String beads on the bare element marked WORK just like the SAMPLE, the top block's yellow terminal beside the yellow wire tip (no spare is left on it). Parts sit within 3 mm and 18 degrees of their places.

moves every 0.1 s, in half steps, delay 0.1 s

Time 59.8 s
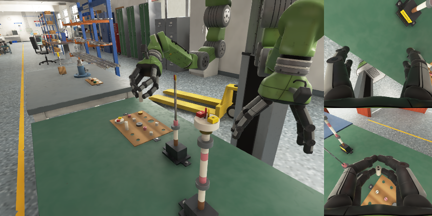C524 R481552399471553420406500533000t518493646i518506646m482514647r482488647e549546500 L562564341487599493405490528126t518574647i518426647m482426647r482574647e597535410

R530440477502464499500
R530440477500462500500
R530440477499462498500
R530442477499464498500
R533440477500464500500
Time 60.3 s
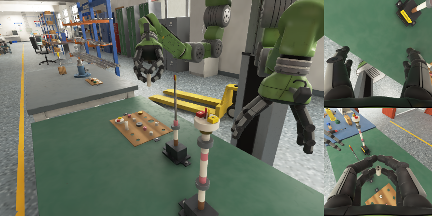C524 R491534391503554416400500497000t518493646i518506646m482514647r482488647e540533493 L562564341487599493405490528126t518574647i518426647m482426647r482574647e598535410

R535442476500464500500
R535446473500464500500
R539450469500464500500e472438458 Le499498498
R545464467500466500500
R548478464500466500500
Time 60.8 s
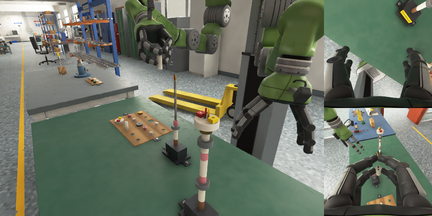C524 R501520383531554421407500463000t518493646i518506646m482514647r482488647e532517483 L562564341487599493405490528126t518574647i518426647m482426647r482574647e598534410

R541498471500474500500
R530514480500484500500
R516520491499492498500
R504512499
R501508504500500500500
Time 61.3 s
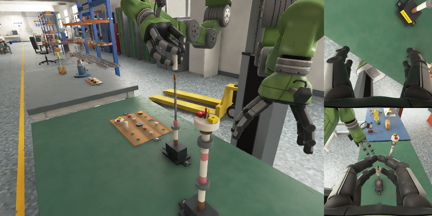C524 R511520375547554430417500445000t518493646i518506646m482514647r482488647e530509476 L562564341487599493405490528126t518574647i518426647m482426647r482574647e598534410

R501502504
hold
hold
hold
R503502503
R504506505500502500500
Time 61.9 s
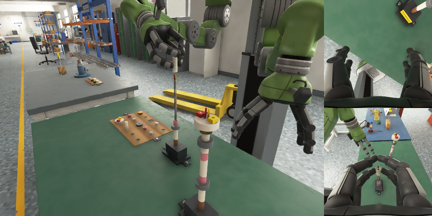C524 R511522375547554430417500445000t518493646i518506646m482514647r482488647e530509476 L562564341487599493405490528126t518574647i518426647m482426647r482574647e598534410

R504508505
R503506503
R500508503
R501512504
R501524504
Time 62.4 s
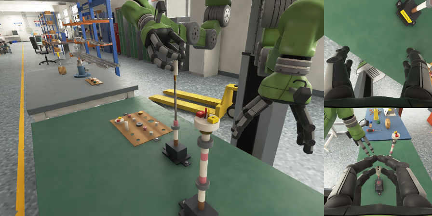C524 R511524375546554429416500445000t518493646i518506646m482514647r482488647e531511476 L562564341487599493405490528126t518574647i518426647m482426647r482574647e598534410

R503540503
R503558503
R503574503
R501584502
R500590503
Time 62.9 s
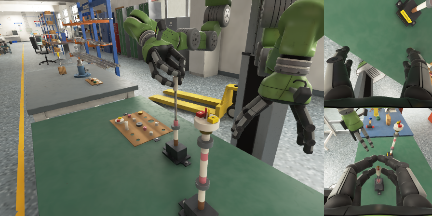C524 R511535376546554429416500445000t518493646i518506646m482514647r482488647e532519477 L562564341487599493405490528126t518574647i518426647m482426647r482574647e598534410

R501584504
R501568504498502501500
R503544503
R503524503
R503510503
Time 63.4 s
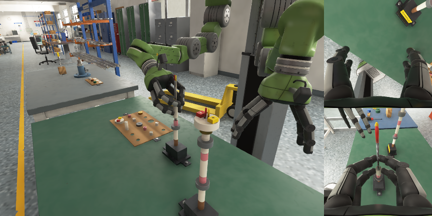C524 R511557376546554429416500446000t518493646i518506646m482514647r482488647e533528479 L562564341487599493405490528126t518574647i518426647m482426647r482574647e598534410

R503506503
R501502502
hold
hold
hold
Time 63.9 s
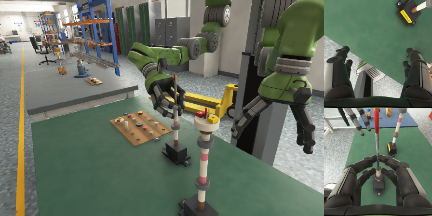C524 R511559375546554429416500446000t518493646i518506646m482514647r482488647e533528479 L562564341487599493405490528126t518574647i518426647m482426647r482574647e598534410

hold
hold
R501496504
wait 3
Rt500501499i500498499m500496498r500504498
Rt500495500i500504500m500500499r500499499
Rt500489501i500512501m500504500r500494500
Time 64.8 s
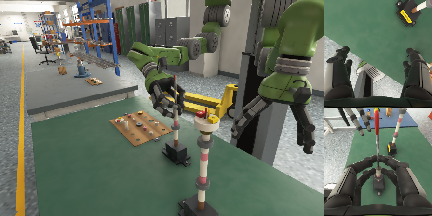C524 R511559376546554429416500446000t518493646i518506646m482514647r482488647e533528479 L562564341487599493405490528126t518574647i518426647m482426647r482574647e598534410

Rt500489500i500513500m500506500r500493500
Rt500492500i500510500r500494500
Rt500497500i500505500
Rm500501500
hold
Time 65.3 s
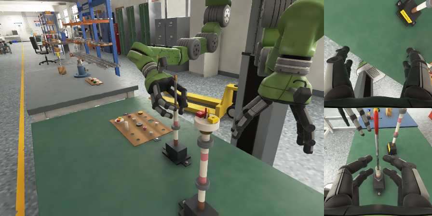C524 R511559376546554429416500446024t518480647i518519646m482520646r482480646e533528479 L562564341487599493405490528126t518574647i518426647m482426647r482574647e598534410

R498498510
R491498521
R483500538500502500500
R476504558500504500500
R473514573500512500500
R474524580500524500500
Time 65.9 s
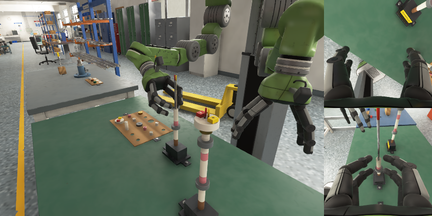C524 R507560383544554428415500448024t518480647i518520646m482520646r482480646e533532484 L562564341487599493405490528126t518574647i518426647m482426647r482574647e598534410

R471534580500532500500
R462538572502536499500
R452540567502538499500
R447542564500538500500
R444544564500536500500
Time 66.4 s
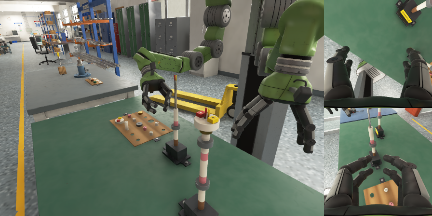C524 R496569403521554419403500475024t518480647i518520646m482520646r482480646e542547502 L562564341487599493405490528126t518574647i518426647m482426647r482574647e598534410

R445544562500536500500
R455544555501534502500
R465546543501530502500
R478540527500522500500
R492530512
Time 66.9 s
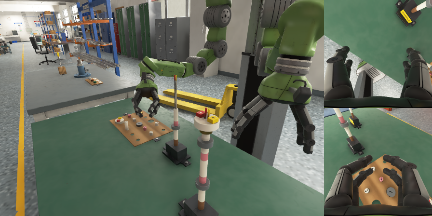C524 R482581417495555417400500506024t518480647i518520646m482520646r482480646e549555512 L562564341487599493405490528126t518574647i518426647m482426647r482574647e598534410

R498516504
R500508503
hold
hold
hold
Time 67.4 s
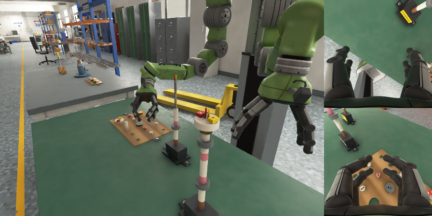C524 R480586419491555417401500511024t518480647i518520646m482520646r482480646e550557513 L562564341487599493405490528126t518574647i518426647m482426647r482574647e598534410

R501506502
R501518502
R501526502500502500500
R501528502
R503526503
R501520502
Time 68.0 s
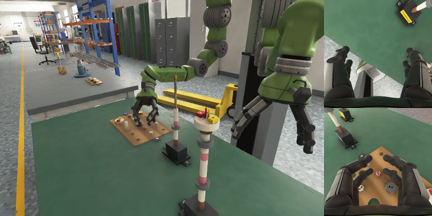C524 R480591419491555417401500512024t518480647i518520646m482520646r482480646e551558513 L562564341487599493405490528126t518574647i518426647m482426647r482574647e598534410

R501514502
R501508502
hold
hold
Rt500503500i500498500m500498500r500502500
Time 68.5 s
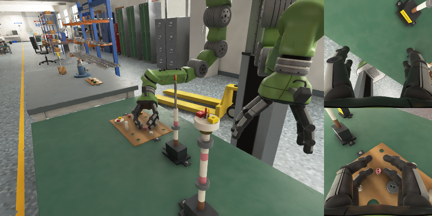C524 R480595419490555417401500512024t518480647i518520646m482520646r482480646e551559513 L562564341487599493405490528126t518574647i518426647m482426647r482574647e598534410

Rt500505500i500496500m500495500r500504500
Rt500505500i500496500r500504500
Rt500505500i500496500m500495500r500504500
Rt500505500i500496500m500495500r500504500
Rt500505500i500495500m500495500r500504500
Rt500505500i500495500m500495500r500504500
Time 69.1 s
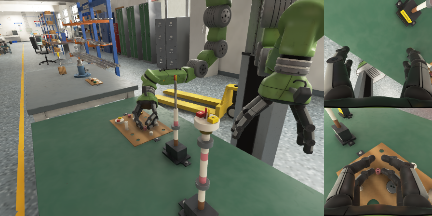C524 R480595419490555417401500512011t518488647i518514646m482514647r482485646e551559513 L562564341487599493405490528126t518574647i518426647m482426647r482574647e598534410

Rt500505500i500495500m500500499r500499500
Rt500505500i500495500m500500499r500499500
Ri500495500
R501496502t500501500i500497500r500502500
R501486502t500503498i500495497m500494498r500507498
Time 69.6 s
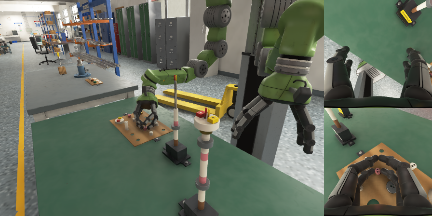C524 R480595419490555417401500512000t518495647i518508647m482513646r482484647e551559513 L562564341487599493405490528126t518574647i518426647m482426647r482574647e598534410

R501472502m500495498
R501452502500496500500t500504498i500495497m500494498
R504434499500490500500r500506498
R511418488500486500500
R519412476500482500500
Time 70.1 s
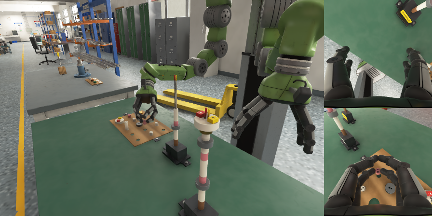C524 R481585418493555417400500508000t518495646i518507646m482512646r482486647e550557513 L562564341487599493405490528126t518574647i518426647m482426647r482574647e598534410

R524410466500480500500
R527412461500480500500
R530414458500480500500
R532416457500478500500
R530414458500478500500i500496499
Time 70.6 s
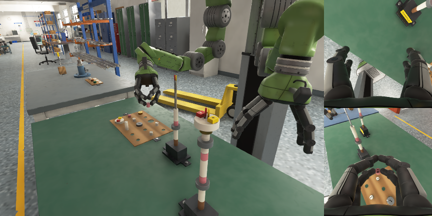C524 R487564410506555417400500493000t518495646i518507646m482512646r482486647e543547505 L562564341487599493405490528126t518574647i518426647m482426647r482574647e598534410

R530414458500480500500
R532416457500482500500
R533414456500480500500t500503499
R532416457500480500500
R532416457499480498500
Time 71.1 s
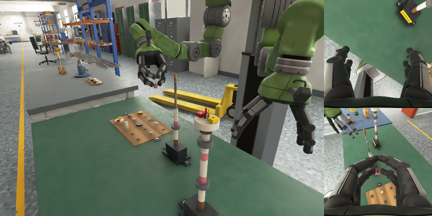C524 R496539396523555420404500473000t518495646i518508647m482512646r482486647e536532494 L562564341487599493405490528126t518574647i518426647m482426647r482574647e598534410

R535422454499480498500
R538430449498482501500i500496498
R540450448498484501500
R538472449500486500500
R532500460500490500500t500502498
